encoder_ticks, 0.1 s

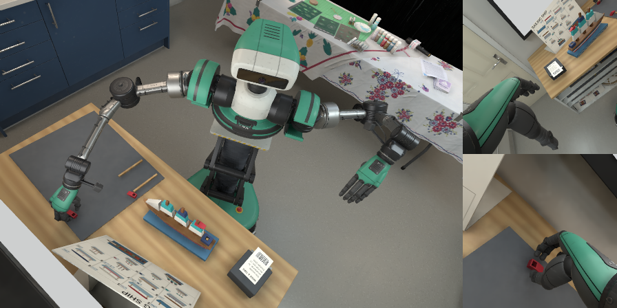R joints 60 70 -62 73 65 -44 24, 581 -523 35, 0 -1 -100, 96 -27 1, 27, tips 15 26 125, 24 68 125, 6 68 126, -10 40 66, -22 39 59. L joints 92 118 -50 120 124 -84 -18, 297 412 364, 0 0 -100, -87 49 1, 96, tips 15 12 123, 21 -106 124, 4 -106 125, -13 -107 122, -28 -104 102. Torso joints 245. Base. Camera 894 -8 1146, -59 -1 -81, -25 95 17
2725,2841,1341,2880,2793,1549,2324,27,15,26,125,24,68,125,6,68,126,-10,40,66,-22,39,59,3099,3389,1475,3413,3459,1091,1838,96,15,12,123,21,-106,124,4,-106,125,-13,-107,122,-28,-104,102,245,0,0,2048

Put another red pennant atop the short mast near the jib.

2712,2831,1338,2866,2786,1568,2327,27,14,25,125,24,68,125,6,68,126,-10,41,65,-21,40,59,3099,3390,1475,3413,3459,1091,1838,96,15,12,123,21,-106,124,4,-106,125,-13,-107,122,-28,-104,102,245,0,0,2048
